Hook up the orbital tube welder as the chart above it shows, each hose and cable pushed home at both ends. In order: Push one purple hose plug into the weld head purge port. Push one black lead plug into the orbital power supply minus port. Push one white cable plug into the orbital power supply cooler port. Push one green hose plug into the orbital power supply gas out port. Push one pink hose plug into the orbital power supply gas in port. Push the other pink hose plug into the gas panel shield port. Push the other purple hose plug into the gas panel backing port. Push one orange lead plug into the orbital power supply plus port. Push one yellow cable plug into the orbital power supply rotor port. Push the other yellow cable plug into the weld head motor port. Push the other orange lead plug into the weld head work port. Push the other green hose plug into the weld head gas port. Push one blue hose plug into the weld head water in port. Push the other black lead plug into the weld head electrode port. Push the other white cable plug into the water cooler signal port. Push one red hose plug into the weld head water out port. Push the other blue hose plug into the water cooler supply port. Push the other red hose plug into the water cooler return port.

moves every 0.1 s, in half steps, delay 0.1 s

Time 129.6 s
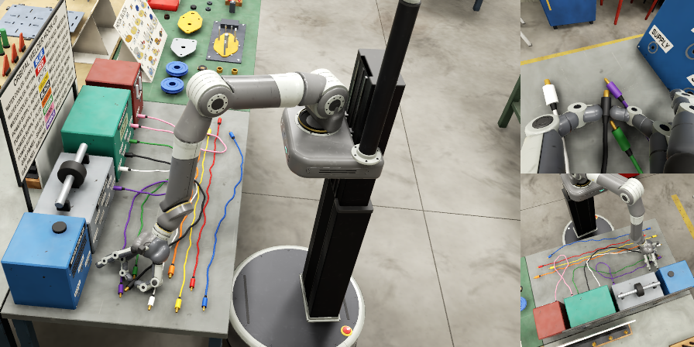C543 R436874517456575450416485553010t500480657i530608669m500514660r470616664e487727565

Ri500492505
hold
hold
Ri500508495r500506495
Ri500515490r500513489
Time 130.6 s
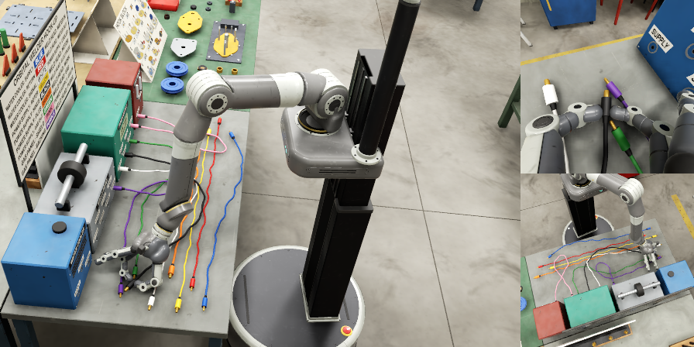C543 R436874517456575450416486553010t500480657i530619661m500514660r470627654e487727565

Rr500499501
hold
hold
R502492502
R502474504
R504446512e512448508
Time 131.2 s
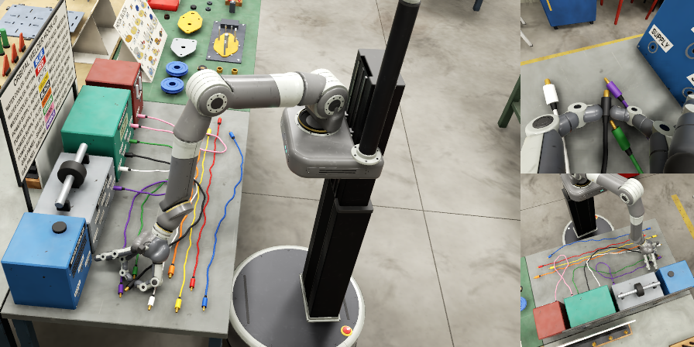C543 R436874517456575450416486553010t500480657i530626656m500514660r470624658e487726566

R510426524500498500500e516428520
R518424542500492500500e510424544
R522438562500486498500e502434564
R528464578500480498500
R532496582500478500500
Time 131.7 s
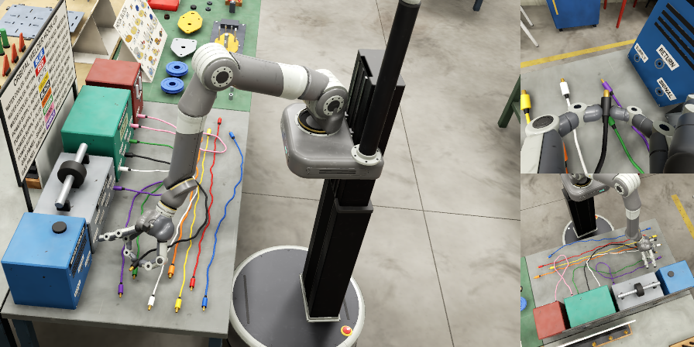C543 R440856526459575448414486548010t500480657i530626656m500514660r470624658e490709574

R530534570500476498500
R522564552500476498500e460558544
R512576526498482498500e464572518
R504570502498490500500
R500550490500496500500
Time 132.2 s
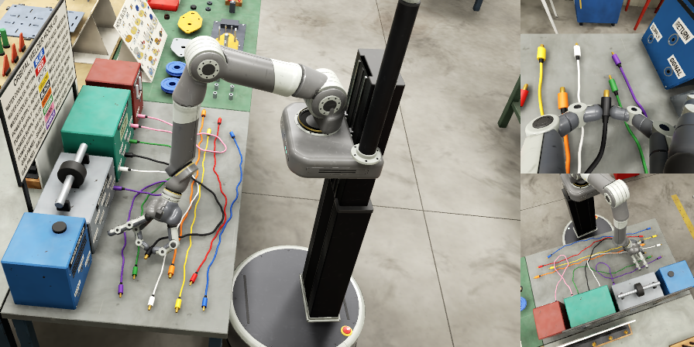C543 R446866542470575441406486530010t500480657i530626656m500514660r470624658e482717587

R498526490
R498510494
hold
hold
Rt500504499i500498501m500485491r500501499
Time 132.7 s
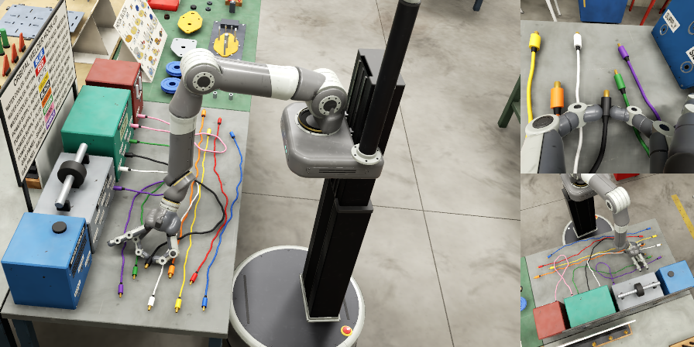C543 R446874540471575440405486528010t500480657i530626656m500514660r470624658e479724587

Rt500490503m500514500
Rt500488501m500517500
Rt500488500m500519500
Rt500490499i500501500m500507500r500502498
Rt500493500m500499500
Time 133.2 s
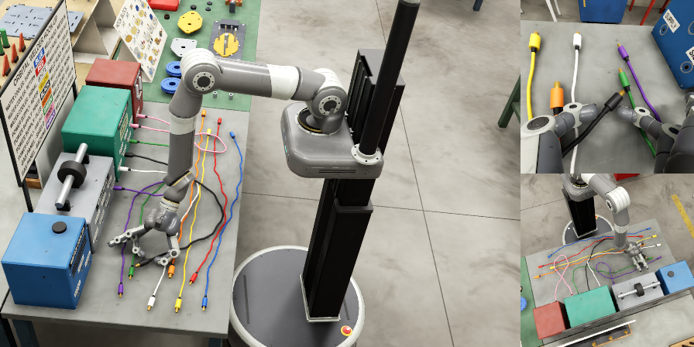C543 R446874540472575440405487528032t500472658i530624657m500528660r470623659e479724587

Rt500495500
Rt500497501
Rt500498501
Rt500500501m500499500
Rt500501501
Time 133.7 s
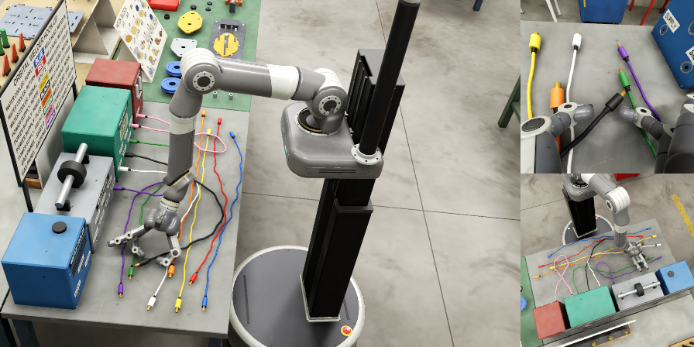C543 R446873540472575440405487528036t500467657i530625657m500527660r470623659e479724587

R500498500
R500492500t500502501
R502480506t500502501
R506470514
R508470520t500502500
R512480524
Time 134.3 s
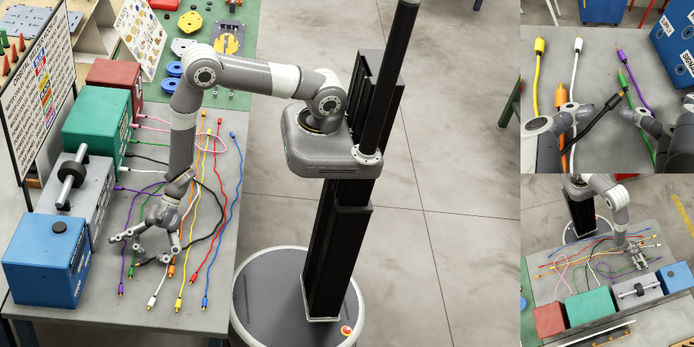C543 R447869541471575440405486528033t500470658i530625657m500527660r470623659e480720588

R510490520
R506496514
R502498506
hold
hold
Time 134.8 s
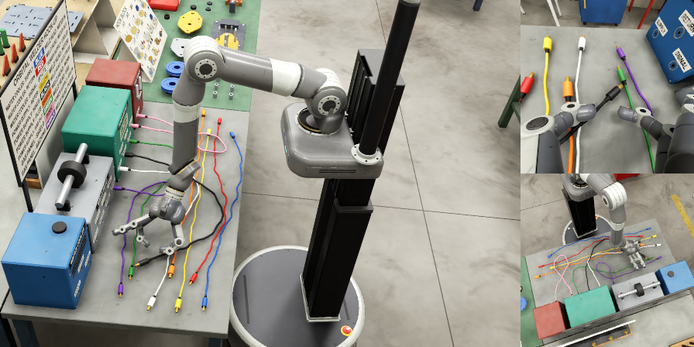C543 R449866546471575440405486528032t500471658i530625657m500527660r470623659e481716591

R500496498500504500500
R498494496498510502500
R498492492492520506500e500504494
R498492490488526508500e498512494
R496492490486530510500e494520498
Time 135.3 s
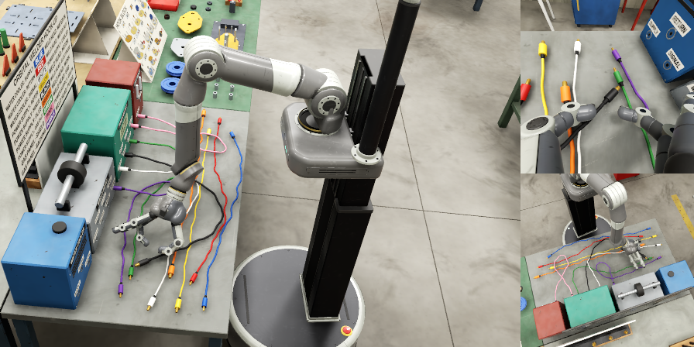C543 R448865545465573441408485537032t500471658i530625657m500526660r470623659e481716590

R494492488486532512500
R496492486488534514500
R496492484490534514500
R494492482492536512500
R494492482494536510500e498526478
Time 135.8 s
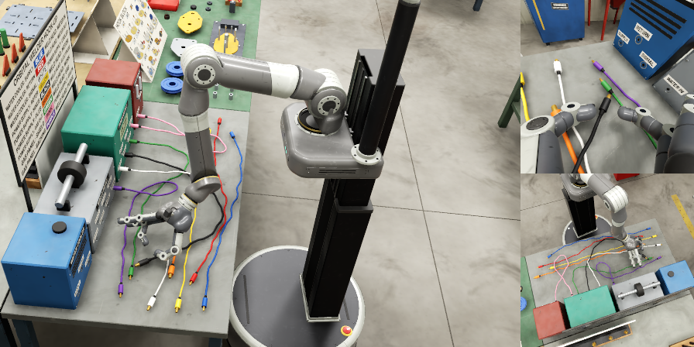C543 R446862541440561448425482564032t500471658i530625657m500526660r470623659e479722589

R494492480496536508500e502522468
R494492478498536506500e506518462
R492490478500538504500
R492490478502538500500
R492492476502538496500
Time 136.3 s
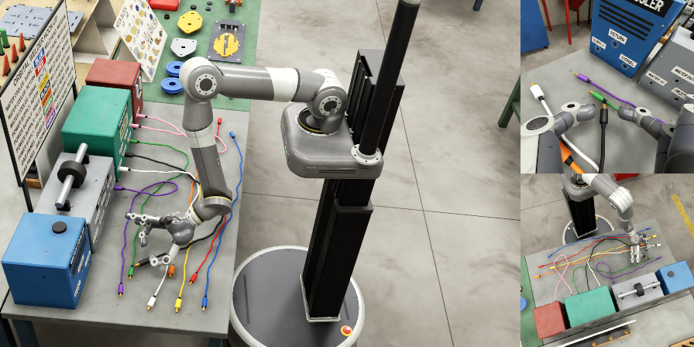C543 R444860537422556470453480586032t500471658i530625657m500526660r470623659e480727581

R492494476502536492500
R492492476502536490500
R492492476504536488500
R492494476502534484500
R492494474500534482500
